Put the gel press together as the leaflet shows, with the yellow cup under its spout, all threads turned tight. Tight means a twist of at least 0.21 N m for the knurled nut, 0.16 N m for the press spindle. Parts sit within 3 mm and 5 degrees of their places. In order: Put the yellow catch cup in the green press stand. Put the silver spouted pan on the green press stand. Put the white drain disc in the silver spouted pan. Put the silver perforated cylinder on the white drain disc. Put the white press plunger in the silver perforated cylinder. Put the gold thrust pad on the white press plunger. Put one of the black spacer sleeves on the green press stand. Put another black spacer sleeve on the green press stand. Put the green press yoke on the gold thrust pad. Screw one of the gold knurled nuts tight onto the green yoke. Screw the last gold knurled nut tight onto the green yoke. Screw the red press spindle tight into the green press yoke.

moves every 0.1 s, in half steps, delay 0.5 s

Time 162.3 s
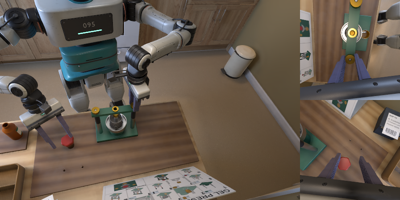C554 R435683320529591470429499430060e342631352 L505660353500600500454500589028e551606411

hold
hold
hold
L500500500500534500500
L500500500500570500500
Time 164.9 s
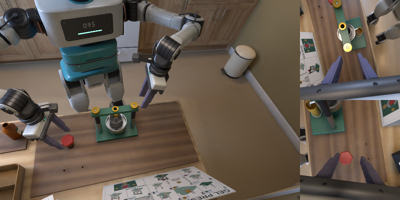C554 R436686324529596501504500400067e346631349 L515653355477597492479503598048e563606426

R497508503491422508500 L566500504469420513500
R498508501490422506503 L568500506466422510500
R498506501487422503500 L562500505470430507500
R498508501487422503500 L552498506474442506500
R498508501488422502500 L531498503484464503500
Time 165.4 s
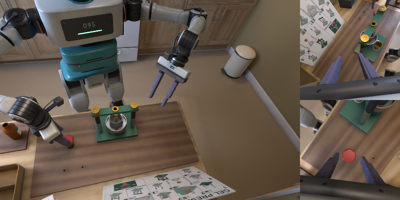C554 R435688326513599512571499430070e356632343 L530654356471584453417502555053e574614457

R501506502490426501500
R500502500492454499500 L503500500
R500500500497484500500
hold
hold
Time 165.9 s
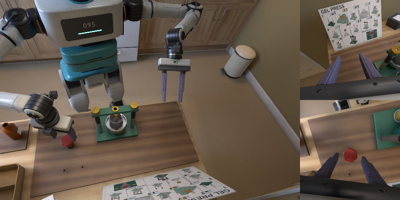C554 R434690327500600505600500496073e362632341 L546654358507564424400500491058e573618477

R500522500
R500544500
R500550500
R500540500
R500522500
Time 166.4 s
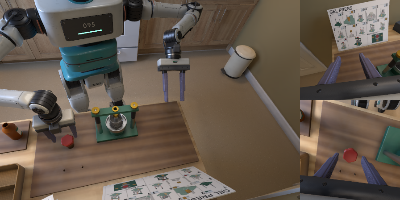C554 R434691327499600500595501532073e362632341 L548653358511562423401500485058e573618478

hold
hold
R500500500500500500474
hold
hold
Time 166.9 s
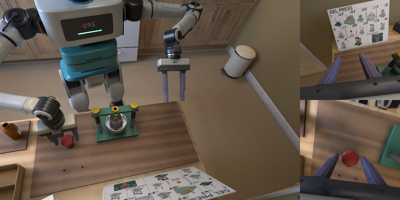C554 R434701327499600500595501531073e361635342 L548653358511562423401500485058e573618478

hold
hold
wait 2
R500500500500500500494
hold
hold
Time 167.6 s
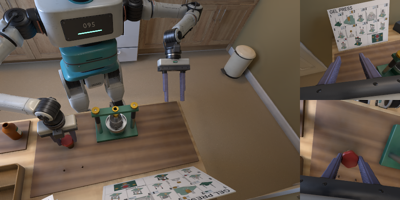C554 R434701327499600500595501531052e361635342 L548653358511562423401500485058e573618478

R500472500
R500442500
R507422499
R517414501500498500500e521460485
R535410504500488500500e540456479
R554410505500476500500e556446477
R566412504500472500500e567434478
R572414505500472500500e570418483 Le501498502
R572416505500472500500e576416491
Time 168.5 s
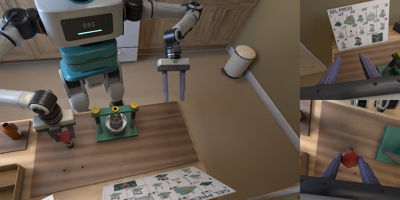C554 R435688327499600500595501532052e362632341 L548653358511562423401500485058e573618478

R575418505500474500500e575420499
R578422513500474500500e573418509
R580426521499472498500e575428515
R581438537499468498500e578452518
R579454551500466500500e577456524
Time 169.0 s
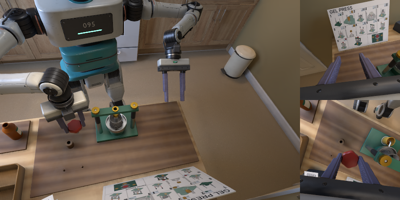C554 R451664328499600500586501552052e377615335 L548654358511562423401500485058e573618477

R575478565502468499500e570464525
R566496573502474499500e561478522
R545516556500482500500e543498514
R527524532499488498500
R512518514
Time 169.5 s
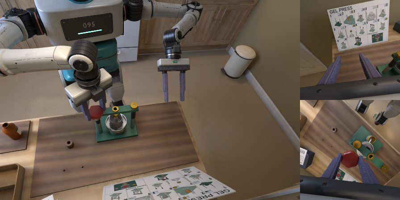C554 R473645335499600500568501573052e399596338 L548654358512563423401500485058e573618477

R504506505502498499500
hold
hold
R499502498
R499506496
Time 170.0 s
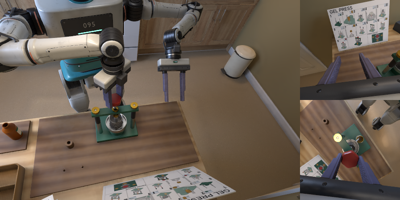C554 R486646348499600499553501585052e413591342 L548654358511563423401500485058e573618478

R499510496
R499514498
R498516501
R500514500
R500508500
R500504500
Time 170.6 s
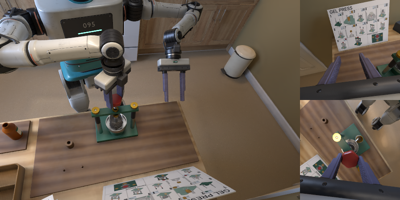C554 R486647348499600500553501585052e413592342 L548653358511562423401500485058e573618478

hold
hold
R500504500500544500500
R500504500500590500500
R500504500500608500500
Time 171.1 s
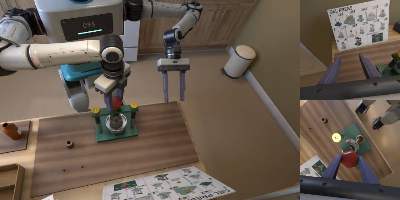C554 R486650348499600500553501585052e413594341 L548653358511562423401500485058e573618478

R500504500498608501500
R500504500497608500500
R500504500497608500500e497482505
R500504500498608501500
R500504500500610500500
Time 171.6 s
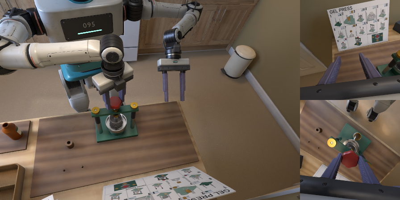C554 R486651348499600500583501556052e412593342 L548653358511562423401500485058e573618478

R500504500498610501500e499480508
R500504500498608501500
R500504500497608500500
R500504500497608500500
R500504500497608500500
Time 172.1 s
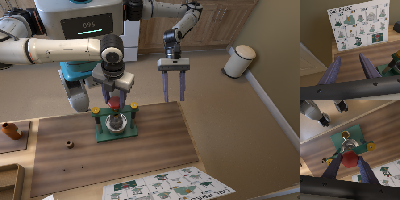C554 R486651348499600500592501460052e412589343 L548653358511562423401500485058e573618478

R498504501497608500500e499476511
R498504501497608500500
R498504501498606501500
R498504501498606501500e506474516
R498504501497608503500
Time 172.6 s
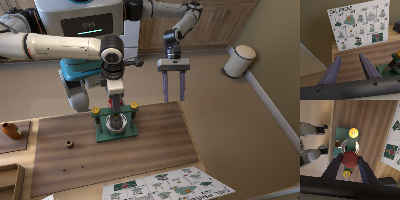C554 R486651348499600501504501400052e412584345 L548653358511562423401500485058e573618478

R498504501497608503500
R498504501498608501500
R498504501498608501500
R498504501500606503500
R498504501500606503500e512472527
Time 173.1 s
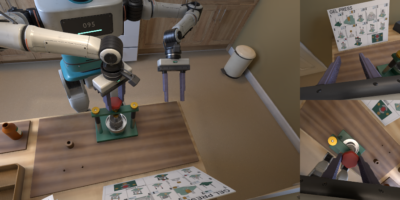C554 R486651348500600501424500435052e411578348 L548653358511562423401500485058e573618478

R498504501500608503500
R498504501500608503500
R498504501500600503510
R500504500500562503500
R500504500500522503500
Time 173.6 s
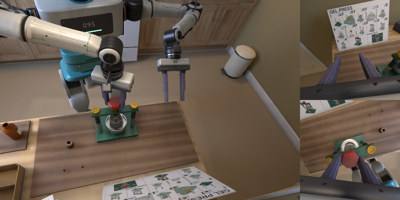C554 R486652348500600500408500539052e412570354 L548654358511563423401500485058e573618478

hold
R500500500500492500500
R500498500500454500500
R500500500501414502500
R500500500501396502500
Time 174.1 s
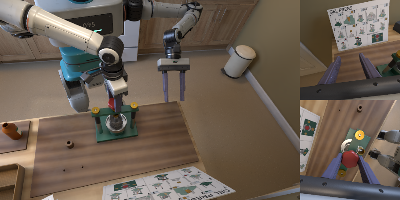C554 R486652348500600500453500588060e414566358 L548653358511562423401500485058e573618478

R500500500500394500500
R500500500500392500500
R500500500502392499500
R500500500503394500500
R500500500501394502500e498520486
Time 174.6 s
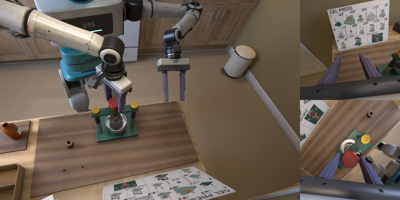C554 R486652348499600500421499561062e414568356 L548653358511562423401500485058e573618478

R500500500500392500500
R500500500500392500500
R500502500502392499500
R500500500503392500500
R500500500501394502500e502516493
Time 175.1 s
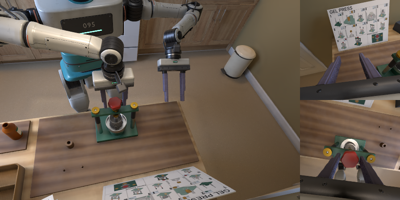C554 R486652348499600500406499465062e412576350 L548653358511562423401500485058e573618478

R500500500500394500500
R501500502502392499500
R500502500503392500500
R500502500500392500500
R500500500500394500500
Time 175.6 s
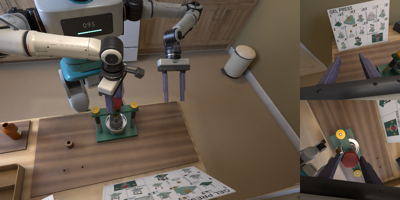C554 R486652348499600500480500402062e412582346 L548654358511563423401500485058e573618478

R500498500500394500500e502512496
R500500500501392502500
R500500500501392502500
R500502500501392502500
R500500500502392499500
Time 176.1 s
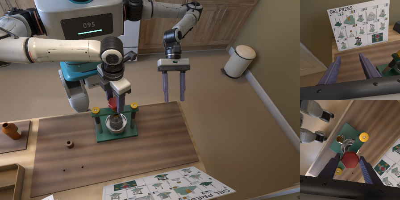C554 R486652348499600500572500431062e412588343 L548654358511563423401500485058e573618478

R500500500502394499500e499510496
R500500500500394500500
R500500500500400500500
R500502500500436500500
hold
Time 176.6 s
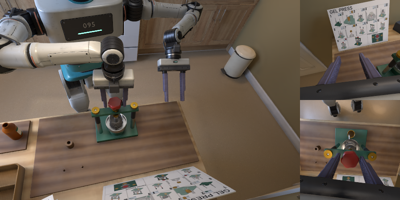C554 R486652348499600500597501525062e412592342 L548653358511562423401500485058e573618478

hold
R500498500500500500486
hold
hold
hold
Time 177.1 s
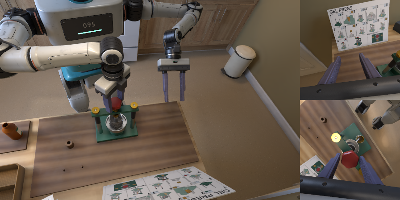C554 R486652348500600500551500586062e412595341 L548654358511562423401500485058e573618478

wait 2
R500500500500546500500
R500502500498590501500
R500502500498606501500
R500502500498608501500e498478507
R500502500498608501500
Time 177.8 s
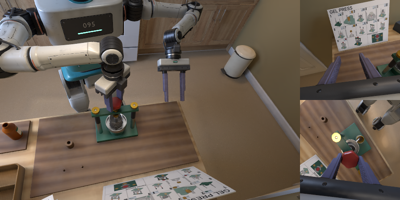C554 R486652348500600500551500586052e412595341 L548653358511562423401500485058e573618478

R500502500498606501500
R500502500498608501500
R500502500498608501500
R500502500498608501500
R500502500498608501500
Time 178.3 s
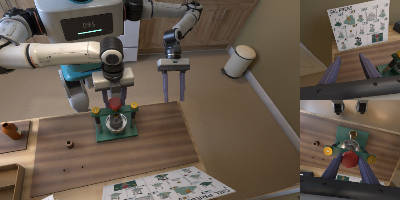C554 R486652348499600500598501520052e412592342 L548653358511562423401500485058e573618478

R500502500498606501500e501478510
R500502500500606500500
R500502500497608500500
R498502501497608500500
R498502501497608500500
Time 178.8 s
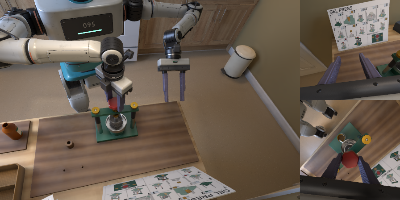C554 R486653348499600500569501427052e412588343 L548653358511562423401500485058e573618478

R498502501498608501500e502474514
R498502501498606501500
R498502501498606501500
R498502501498608501500
R498502501498608501500
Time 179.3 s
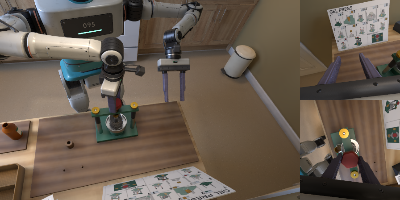C554 R486653348499600500475500403052e412583345 L548654358511563423401500485058e573618478

R498502501498608501500
R498502501498606501500e509470524
R498502501498606501500
R498502501498608501500
R498502501498608501500
